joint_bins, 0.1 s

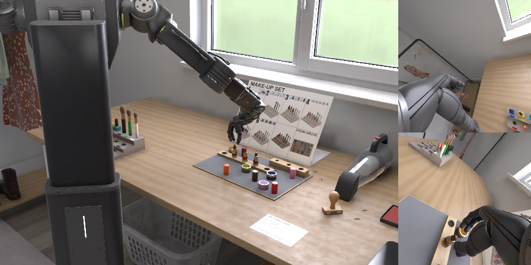R joints -36 45 24 68 106 -49 -88, 242 -571 856, 0 0 -100, 92 38 0, 28, tips 13 19 105, 20 59 105, 5 59 105, -8 34 55, -18 33 50. L joints 131 25 -112 102 89 -69 77, 546 32 1351, 0 0 -100, -100 0 0, 81, tips 13 10 103, 18 -89 104, 3 -90 105, -11 -90 102, -24 -88 86. Torso joints 916. Base. Camera -1330 -223 1511, 92 -12 -36, -13 -99 0

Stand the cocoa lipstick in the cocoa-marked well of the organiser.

136 126 124 119 127 127 121 86 128 128 128 128 128 128 128 128 128 128 128 128 128 128 128 128 128 128 128 128 128 128 255 128 128 128 128 128 128 128 128 128 128 128 128 128 128 128 128 128 128 128
